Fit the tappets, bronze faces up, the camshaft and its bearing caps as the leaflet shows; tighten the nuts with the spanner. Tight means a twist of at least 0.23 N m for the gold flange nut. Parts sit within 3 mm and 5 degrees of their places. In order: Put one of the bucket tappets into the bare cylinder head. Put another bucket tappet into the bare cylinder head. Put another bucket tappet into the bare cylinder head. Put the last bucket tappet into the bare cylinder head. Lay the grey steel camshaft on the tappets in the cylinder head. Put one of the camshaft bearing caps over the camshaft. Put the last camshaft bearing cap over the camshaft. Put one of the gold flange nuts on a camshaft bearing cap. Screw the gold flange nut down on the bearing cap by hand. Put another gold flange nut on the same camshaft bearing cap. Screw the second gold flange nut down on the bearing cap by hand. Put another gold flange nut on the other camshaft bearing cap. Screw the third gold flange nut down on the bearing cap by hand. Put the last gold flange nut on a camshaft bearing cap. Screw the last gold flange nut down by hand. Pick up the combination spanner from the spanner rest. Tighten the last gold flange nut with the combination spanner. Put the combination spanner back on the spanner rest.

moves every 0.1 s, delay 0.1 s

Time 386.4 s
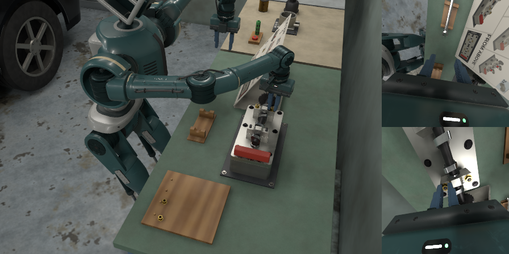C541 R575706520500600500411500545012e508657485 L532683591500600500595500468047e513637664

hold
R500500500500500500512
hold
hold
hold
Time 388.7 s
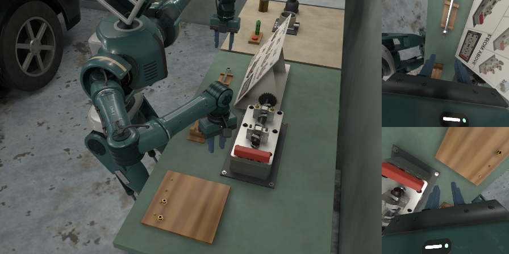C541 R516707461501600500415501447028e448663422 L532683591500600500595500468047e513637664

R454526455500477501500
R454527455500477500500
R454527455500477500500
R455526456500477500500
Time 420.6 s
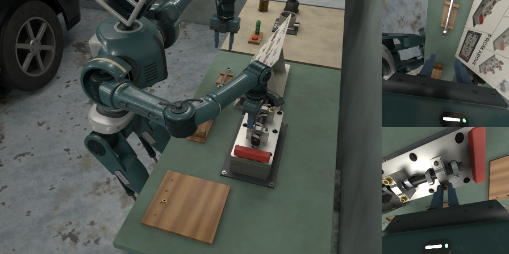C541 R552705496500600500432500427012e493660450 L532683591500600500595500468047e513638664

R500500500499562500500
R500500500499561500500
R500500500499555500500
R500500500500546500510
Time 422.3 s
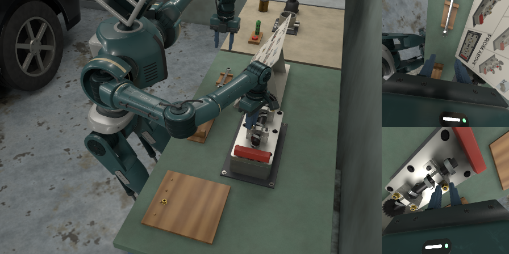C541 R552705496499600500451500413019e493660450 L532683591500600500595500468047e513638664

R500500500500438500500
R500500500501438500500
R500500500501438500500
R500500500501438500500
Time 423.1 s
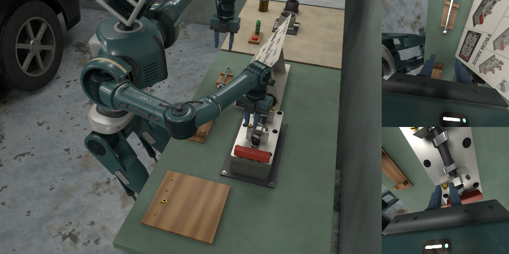C541 R552705496500600499596500471019e493661450 L532683591500600500595500468047e513638664

R500500500501438500500
R500500500500438500500
R500500500500438500500
R500500500500438500500
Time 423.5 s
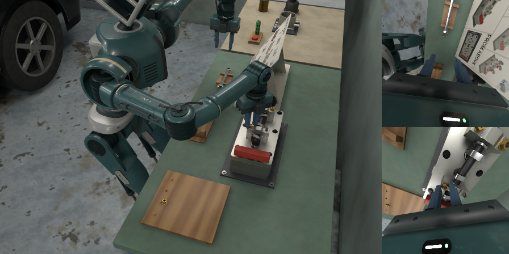C541 R552705496500600500583500556019e493662450 L532683591500600500595500468047e513638664

R500500500500438500500
R500499500500439500500
R500499500500445501500
R500500500500454501481
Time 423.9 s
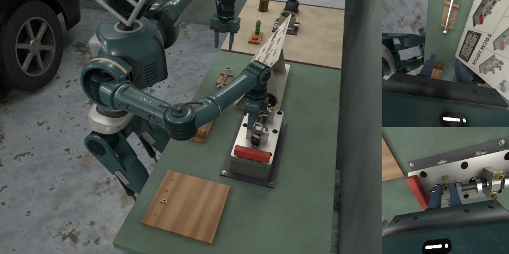C541 R552705496500600499510501600019e493662451 L532683591500600500595500468047e513638664

R500500500500472500500
hold
hold
hold
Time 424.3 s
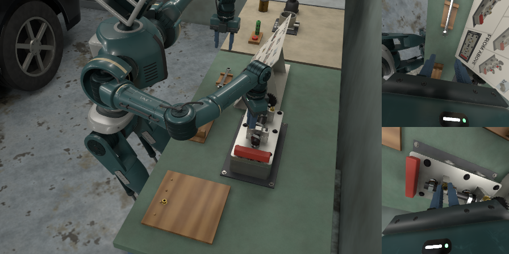C541 R552705496500600499476501597012e493662451 L532683591500600500595500468047e513638664

hold
R500500500500523500500
R500500500500546500500
R500500500500557500500
R500500500500558500500e500495500
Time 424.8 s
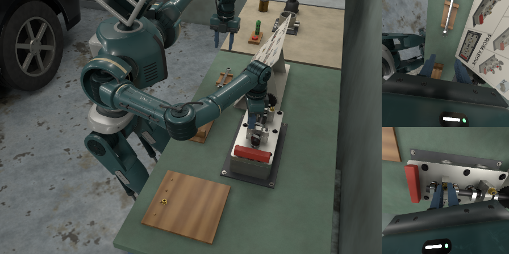C541 R552705496499600500518501598012e493662451 L532683591500600500595500468047e513638664

R500500500500558500500
R500500500499558500500
R500500500499558500500
R500500500499558500500
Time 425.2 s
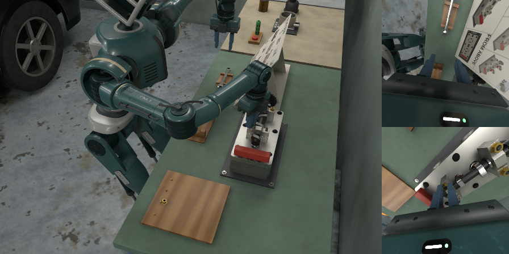C541 R552705496499600500585501553012e493661450 L532683591500600500595500468047e513638664

R500500500500558500500
R500500500500558500500
R500500500499558500500
R500500500499558500500
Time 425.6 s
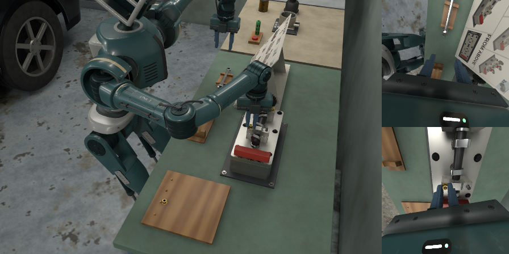C541 R552705496499600500596501472012e493661450 L532683591500600500595500468047e513638664

R500500500499558500500
R500500500500557500500
R500500500500558500500
R500500500499558500500
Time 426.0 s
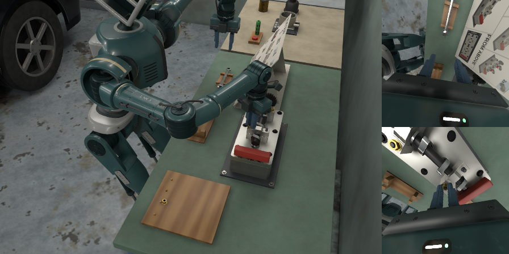C541 R552705496499600500544500410012e493661450 L532683591500600500595500468047e513638664

R500500500499558500500
R500500500499558500500
R500500500500558500500
R500500500499558500500
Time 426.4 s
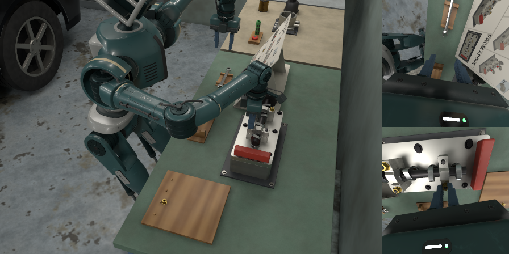C541 R552705496499600500454500411012e493660450 L532683591500600500595500468047e513638664

R500500500499558500500
R500500500499557500500
R500500500500550500500
R500500500500541500500
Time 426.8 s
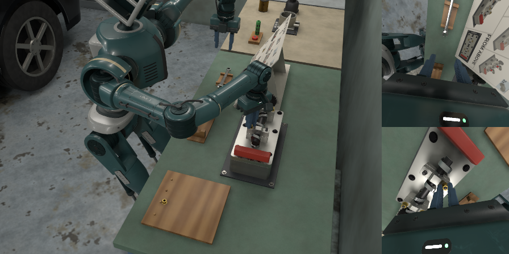C541 R552705496499600500407499463012e493660450 L532683591500600500595500468047e513638664

R500500500500531500500
R500500500500524500500
R500500500499520500500
R500500500499518500500
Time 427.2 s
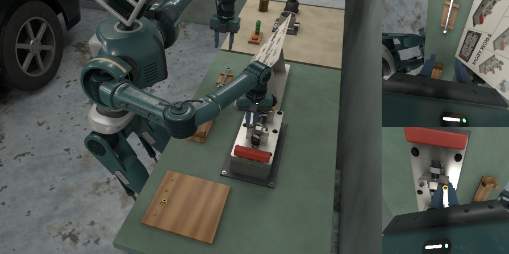C541 R552705496500600500400500505012e493660450 L532683591500600500595500468047e513638664

R500500500500513500500
R500500500500496500500
R500500500500492500500
hold
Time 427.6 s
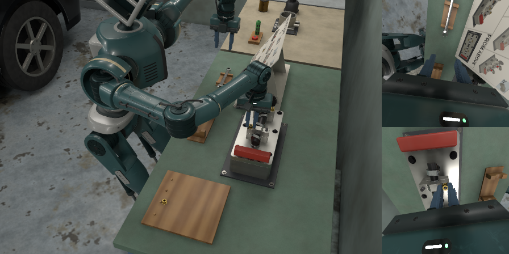C541 R552705496500600499401500512012e493660450 L532683591500600500595500468047e513638664

hold
hold
R500500500500500500512
hold
hold
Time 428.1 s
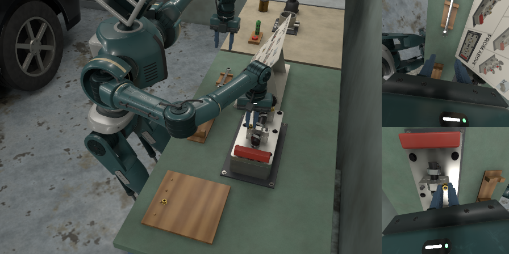C541 R552705496500600499401500512022e493660450 L532683591500600500595500468047e513638664

hold
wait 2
R500492500
R497484497500497500504
R483483487500487500500
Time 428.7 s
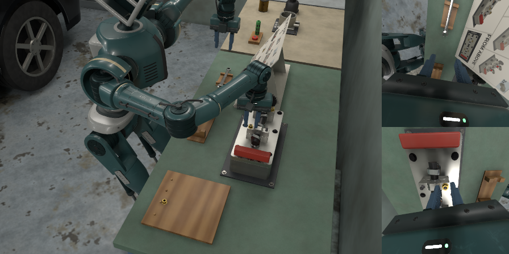C541 R552703496500600499401500512026e493659450 L532683591500600500595500468047e513638664

R467488475500475500500
R454495464501465500500
R448502458501459500500
R445509457500457500500
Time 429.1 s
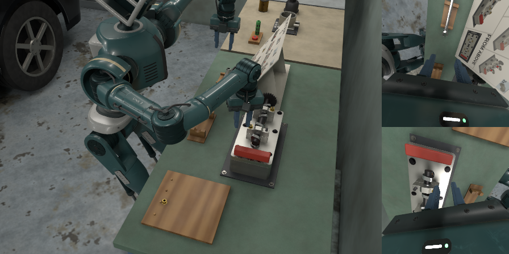C541 R538699484500600500404500473028e477659435 L532683591500600500595500468047e513638664

R445513457500457501500
R446520458500459501500
R447525459500459501500
R448530461500460501500
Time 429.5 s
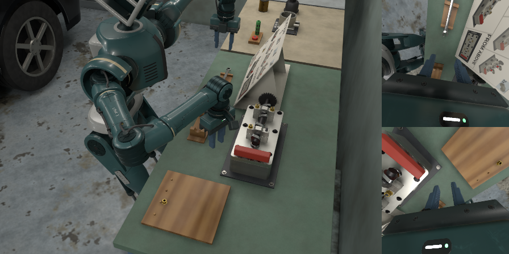C541 R515706466501600500436500423028e451665423 L532683591500600500595500468047e513638664

R450532462500461501500
R451533462501461500500
R451532462501461500500
R455529465500465500500
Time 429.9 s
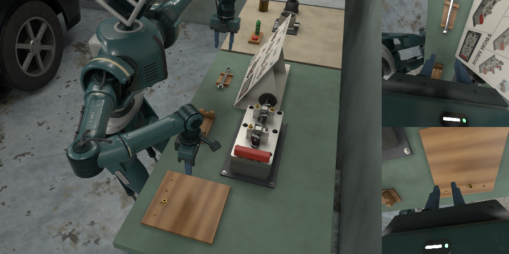C541 R495719450500600500487501401028e421667421 L532683591500600500595500468047e513638664

R461525470500469500500
R472518478500477500500
R483512486500485500500
R493505493
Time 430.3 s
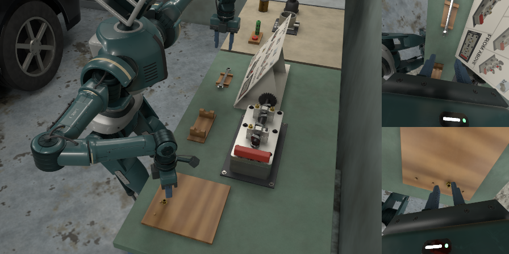C541 R479729438500600501528501404028e406664425 L532683591500600500595500468047e513638664

hold
R500500500
hold
hold
R500505500499500500497
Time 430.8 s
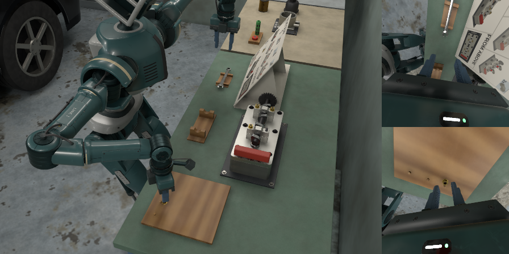C541 R479730438500600500529500404028e405664425 L532683591500600500595500468047e513638664

R500511500
R500514500
R500513500
R500511500
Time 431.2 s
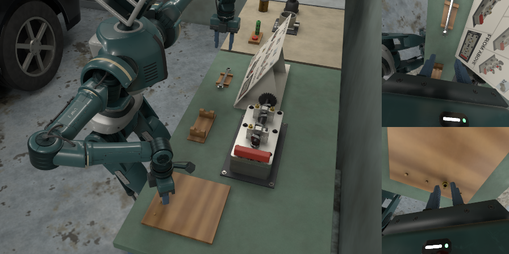C541 R479735438500600500530500404025e406664424 L532683591500600500595500468047e513638664

R500509500
R500506500
hold
hold
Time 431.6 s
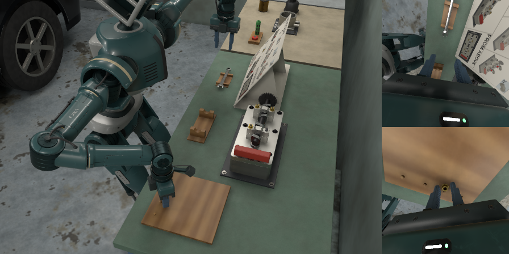C541 R479737438500600500529500404025e407665424 L532683591500600500595500468047e513638664

hold
R500499500500500500475
hold
R500500500
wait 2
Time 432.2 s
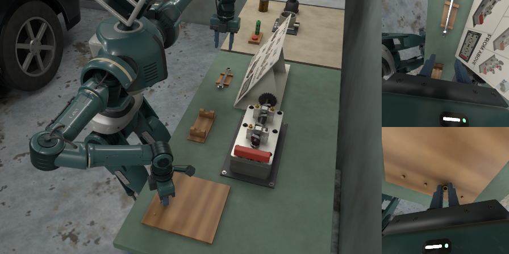C541 R479737438500600500530500404013e407665424 L532683591500600500595500468047e513638664

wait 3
R500493499
R501483500500498500500
R508471505500492500500
R517463511500483500500
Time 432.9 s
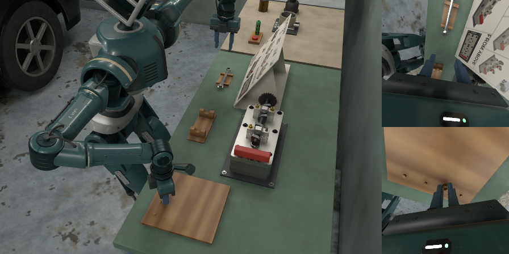C541 R479732438500600500531500405012e407664424 L532683591500600500595500468047e513638664

R531465519500469500500
R543471526500456500500
R549475529500450500500e564504490
R550475530500450500500e565498495
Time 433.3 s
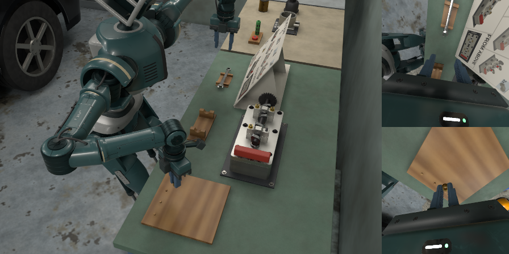C541 R493718447500600500573500432012e426667420 L532683591500600500595500468047e513638664

R549475530500451500500e564495501
R549475531500450500500e563496506
R549476530501450499500e561495513
R549478530501450499500e558493517
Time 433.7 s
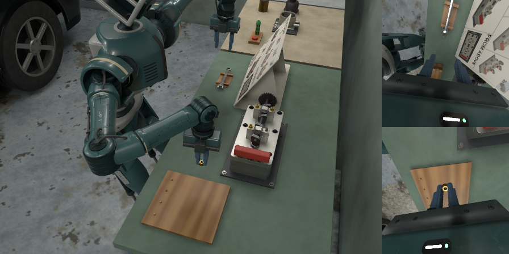C541 R514708459500600500600500497012e453665423 L532683591500600500595500468047e513638664

R549482530500450499500e555492521
R550486530500450499500e554491526
R550492530500450499500
R550495530500450499500
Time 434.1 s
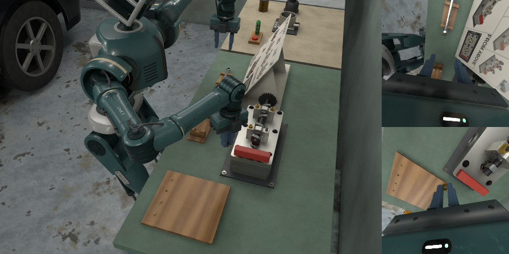C541 R537700474499600500571500570012e475661434 L532683591500600500595500468047e513638664

R550499530500450499500
R549502530500450499500
R545503527500455499500
R539503523500461499500
